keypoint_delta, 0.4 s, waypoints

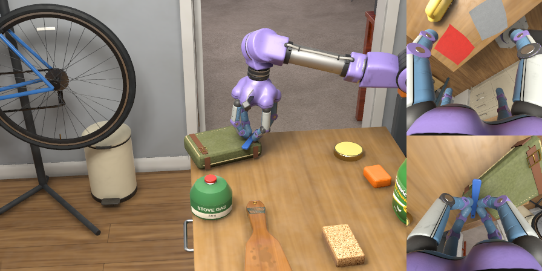R 114 815 1389, -7 100 2, -43 -5 90, 14, tips 0 -17 176, 17 6 176, 4 17 176, -16 -7 176. L 526 600 487, 0 100 0, -12 0 99, 195, tips 0 110 179, 110 0 179, 0 -110 179, -110 0 179. Camera 885, -2 51 86, 100 3 0

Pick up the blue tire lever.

R500501500521502456479498543t500466504i536496504m496537504r463504504 L500500500
